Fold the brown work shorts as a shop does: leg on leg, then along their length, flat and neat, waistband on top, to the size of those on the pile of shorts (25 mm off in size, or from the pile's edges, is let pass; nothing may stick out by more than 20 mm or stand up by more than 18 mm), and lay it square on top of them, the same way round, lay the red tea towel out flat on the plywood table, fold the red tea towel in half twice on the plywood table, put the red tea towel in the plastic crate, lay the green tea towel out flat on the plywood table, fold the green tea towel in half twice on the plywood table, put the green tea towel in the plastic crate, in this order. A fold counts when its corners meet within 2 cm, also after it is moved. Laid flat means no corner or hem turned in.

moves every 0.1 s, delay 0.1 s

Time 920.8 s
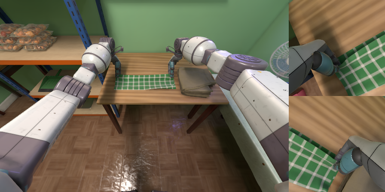C551 R558645420495579438498562579000t521547653i528564655m505557652e589561326 L445645419505579438499438421000t519446652i530434656m503439654e424584320 E500552

R500498496t502488501i503517501m501519502 L500498496t501519502i501487499m501484500
R501497497t501486502i502515500m501516502 L500498497500500499500t501519502i500488499m502486501
R500498497t500494501i501505500m500508501 L501499498t500508501i500495500m501494501
R500499499i500500499 L500499499t500501500
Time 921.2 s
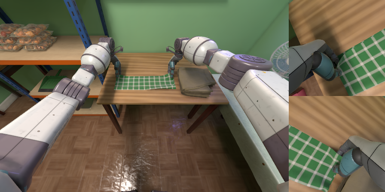C551 R558644419495579438498562579021t522538653i530580655m506578655e591561325 L445644417505579439499439421021t521463653i530421654m505421654e422586319 E500552

R500500503m500499500 L500499503m500501500
R500500507 L500499507
R499500510501500500500i500499500 L500499510501500500500
R499500512502500500500 L500500512502500500500
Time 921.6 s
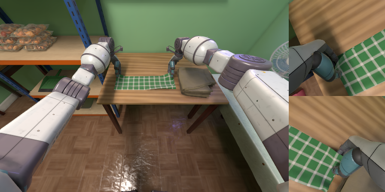C551 R558644420495579438498562579024t521536654i530580654m506580655e590561325 L445643418506579438499438421024t521464653i530420654m506420655e423585320 E500552

R499499513503500499500 L500499513503500500500
R500497514504500499500 L500497514505500500500
R500496514506500500500 L500496514506500500500
R500494513507500500500e505493500 L500493514507500500500
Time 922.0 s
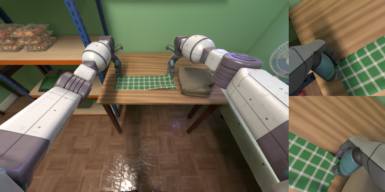C551 R557643425496581441498559581023t521536654i530579654m506580655e584560327 L445643423506581441499441419024t521464653i530420654m506420654e426580322 E500552

R501489511508500500500 L501488511508500500500
R501484509509500500500 L500485509509500501500
R501478506509500500500 L499480505509500500500
R500473502509500500500 L499474502509500500500
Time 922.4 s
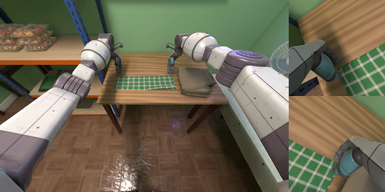C551 R558640430496587450498550587023t521536654i530579654m506580655e589557326 L445639429505587450499450413024t521464653i530420654m506420654e424582321 E500552

R500468497509500500500 L500469496509501500500e475512488
R500466492509500501500 L500466492508500500500e474510488
R500467489507500501500 L500468488507500500500
R500474488505500501500e528485488 L501473488505500499500
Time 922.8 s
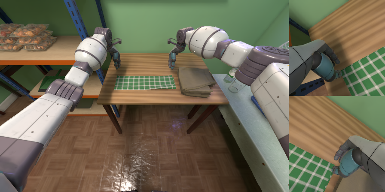C551 R558627430496592462498538592023t521536654i530579654m506580655e604551322 L445628428505592462499462408024t521464653i530420654m506420654e414586316 E500552

R500484493 L500486492
L500496498
R500502500
hold
